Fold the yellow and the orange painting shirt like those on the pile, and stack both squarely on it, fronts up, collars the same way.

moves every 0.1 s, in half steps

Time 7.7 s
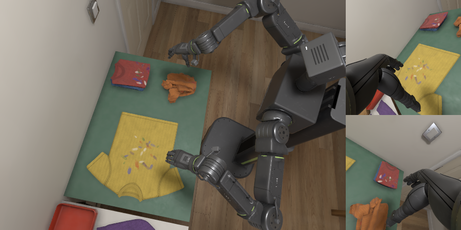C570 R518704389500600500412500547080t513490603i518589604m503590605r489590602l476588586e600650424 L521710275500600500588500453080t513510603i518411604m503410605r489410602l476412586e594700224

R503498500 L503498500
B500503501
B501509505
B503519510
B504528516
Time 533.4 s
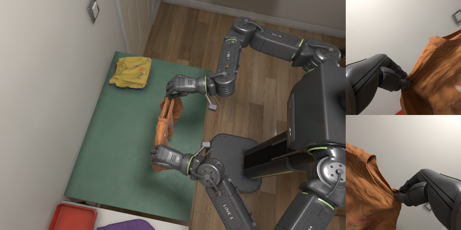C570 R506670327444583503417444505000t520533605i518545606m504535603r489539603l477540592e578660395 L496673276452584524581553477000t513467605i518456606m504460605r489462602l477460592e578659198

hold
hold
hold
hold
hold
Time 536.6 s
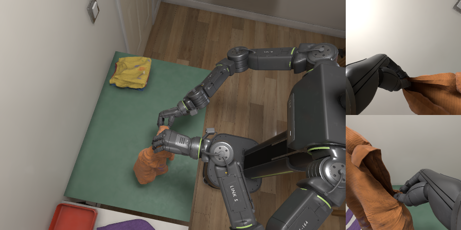C570 R500705302473554421404493528000t520533605i518545606m504534603r489539603l477540592e586693385 L496659281434575499571561465000t513467605i517457606m504460605r489462602l477460592e571656204

R498516474482496501500 L504490504496500504500
R499512482487496501500
hold
L504494502
hold
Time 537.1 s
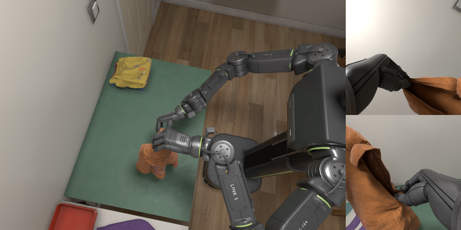C570 R499707298475547415404496527000t520533605i518545606m504534603r489539603l477540592e586695382 L496659281433574497570562464000t513467605i517457606m504460605r489462602l477460592e570656205

hold
hold
hold
hold
hold
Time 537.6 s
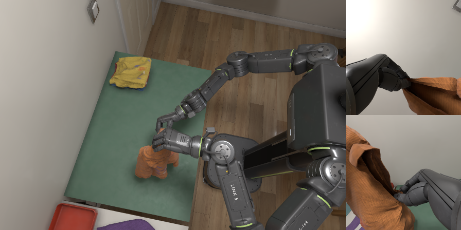C570 R499707297475547415404496527000t520533605i518545606m504534603r489539603l477540592e586695382 L496659281433574498570562464000t513467605i517457606m504460605r489462602l477460592e570656204

hold
hold
hold
hold
hold
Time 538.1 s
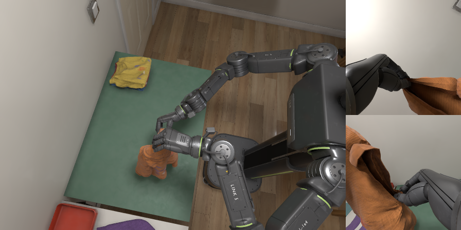C570 R499707297475547415404496527000t520533605i518545606m504534603r489539603l477540592e586695382 L496659281433574498570562464000t513467605i517457606m504460605r489462602l477460592e570656204

hold
hold
hold
hold
hold
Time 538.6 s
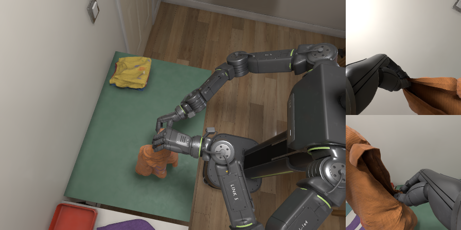C570 R499707297475547415404496527000t520533605i518545606m504534603r489539603l477540592e586695382 L496659281433574498570562464000t513467605i517457606m504460605r489462602l477460592e570656204

hold
hold
hold
hold
hold
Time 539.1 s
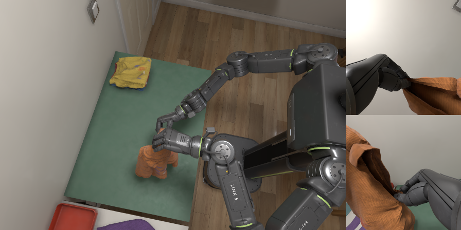C570 R499707297475547415404496527000t520533605i518545606m504534603r489539603l477540592e586695382 L496659281433574498570562464000t513467605i517457606m504460605r489462602l477460592e570656204

hold
hold
hold
hold
hold
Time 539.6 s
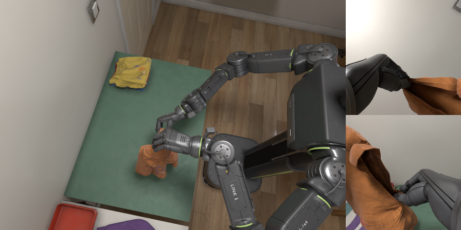C570 R499707297475547415404496527000t520533605i518545606m504534603r489539603l477540592e586695382 L496659281433574498570562464000t513467605i517457606m504460605r489462602l477460592e570656204

hold
Rt495516493i499490496m499505501r499506501l498505501
Rt493494499i500508500m499522504r499520502l497517503
Rt492476500i499521500m499538504r499531501l500527502
Rt492470500i499524499m500530502r501528499l502523500
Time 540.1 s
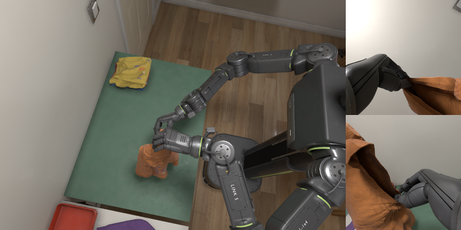C570 R499707298475547415404496527012t516528604i518552607m503554607r488556605l474556595e586695382 L496658281433574498570562464000t513467605i517457606m504460605r489462602l477460592e570655204

Rt496474500m500515499r502516498l502517498
Rt498485499i500511499m500507498r502507498l502507498
Rt499492499i500505499l501506498
Rl501505499
Rr500501500l500504499
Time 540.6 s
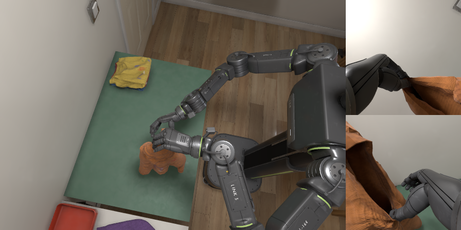C570 R499708297475547415404496527059t513501604i518573605m503573605r490573602l478571593e586695382 L496658281433574498570562464000t513467605i517457606m504460605r489462602l477460592e570655204

Rt499500500l499504499
Rt499501500
Rt499502500
Rt499502500
Rt500502500
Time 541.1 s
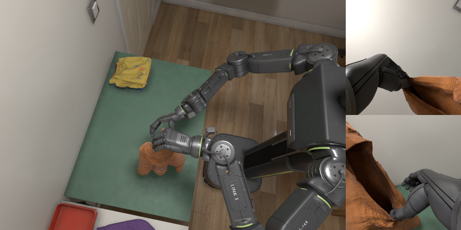C570 R499708297475547415404496526057t512503604i518573605m503573605r490573602l477575592e586695382 L496658281433574498570562464000t513467605i517457606m504460605r489462602l477460592e570655204

Rt500502500
Rt500502500
Rt500502500
hold
Rt499501501
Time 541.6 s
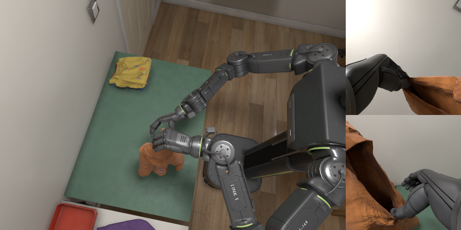C570 R499708297475547415404496526055t513506604i518573605m503573605r490573602l477575592e586695382 L496658281433574498570562464000t513467605i517457606m504460605r489462602l477460592e570655204

hold
hold
hold
hold
R507500510t500497500i500502500m500503500r500503500l500503499
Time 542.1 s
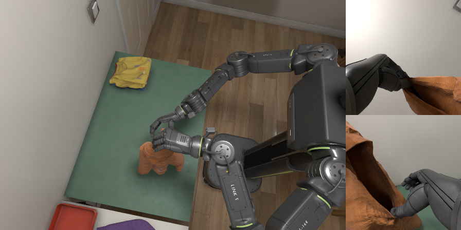C570 R499708297475547415404496526054t512506605i518573605m503573605r490573602l477575592e586695382 L496658281433574498570562464000t513467605i517457606m504460605r489462602l477460592e570655204

R508504520t500496500e503496519
R510510537e510496532
R512516549t499497499e514498539
R513520553t499498499e518500538
R512524549e520502533
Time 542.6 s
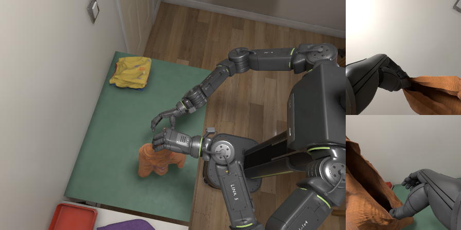C570 R501710304475547415404496527060t514503605i518575605m503576605r490576602l477578591e589695388 L496658281433574498570562464000t513467605i517457606m504460605r489462602l477460592e570656204

R510532540e517506525
R509540530t496499500
R507552526
R507558523t492499499
R506564522t489498499
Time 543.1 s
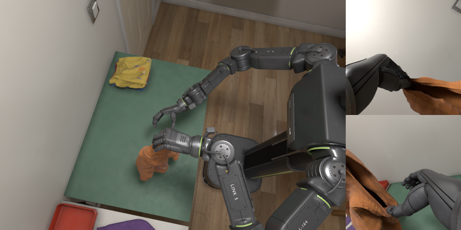C570 R502718311475546415404496527059t522504605i518575605m503576605r490576602l477578591e593698391 L497659281433574498570562464000t513468606i517457606m504460605r489462602l477460592e570656205

R508564520t485498499
R506556516t481497499
R507546513t477496499
R507532510t473496499
R507522507t470496498
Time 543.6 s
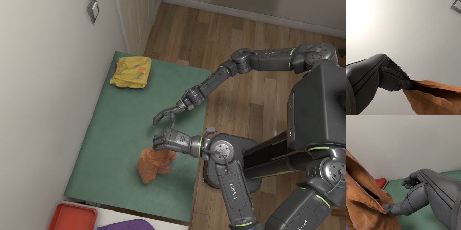C570 R502726313475546415404497527058t527504604i518575605m503576605r490576602l477578591e595701390 L497660282434575498570561464000t515471606i517460605m504463604r489462602l477460592e570656205

Rt467497497
Rt465497496
Rt464497496
Rt464497495
Rt465497494
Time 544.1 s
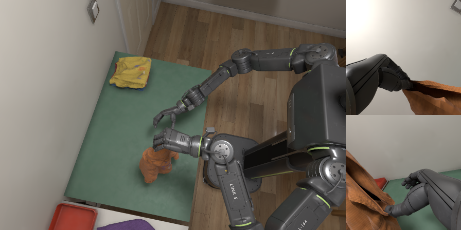C570 R502726313475546415404498527059t523503604i518575605m503576605r490576602l477578591e595701390 L497660282434575498570561464000t515472607i517460605m504463604r489462602l477460592e570656205

hold
Rt467497494
hold
Rt471497495
Rt473497495
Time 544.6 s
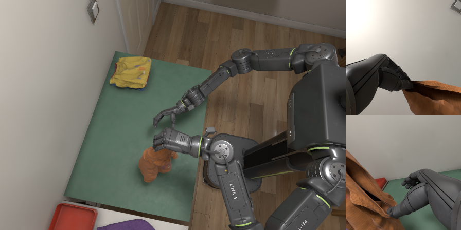C570 R502726312475546415404498527060t519502605i518575605m503576605r490576602l477578591e595701390 L497661282434575498570561464000t516472607i517460605m504463604r489462602l477460592e570656205

Rt474496495
Rt474496495
Rt475496496
Rt476496496
hold
Rt476496497
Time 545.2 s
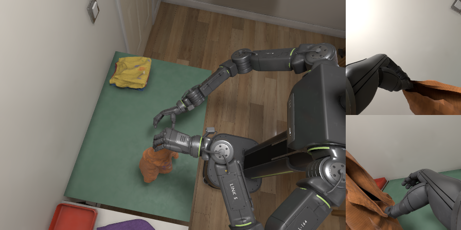C570 R502727313475546415404498527061t524501604i518575605m503576605r490576602l477578591e595701390 L497660282434575498570561464000t516472607i517460605m504463604r489462602l477460592e570656205

Rt476496497
Rt476496497
Rt476497497
Rt477497497
hold
Rt477498498
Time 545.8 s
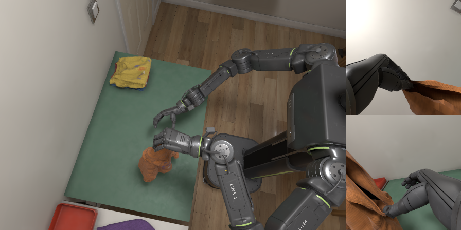C570 R502727313475546415404498527062t527501603i518575605m503576605r490576602l477578591e595701390 L497660282434575498570561464000t516472607i517460605m504463604r489462602l477460592e570656205

hold
Rt478497498
Rt478496498
R505506506t480495498
R505496506506498503500t480495498
R505480506507498502500t478496498
R505462506510498502500t478497498
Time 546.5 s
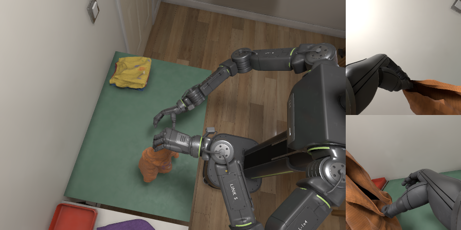C570 R502725313475547416404498527063t529500602i518575605m503576605r490576602l477578591e594700391 L497660281433575498570561464000t516472607i517460605m504463604r489462602l477460592e570656205

R504450504510498502500t482496499e484466518
R504444504510498502500e481462518
R504442504510498502500t485497499e481460518
R505442509510500502500e482462519
R505444514510500502500t488498499e485462522
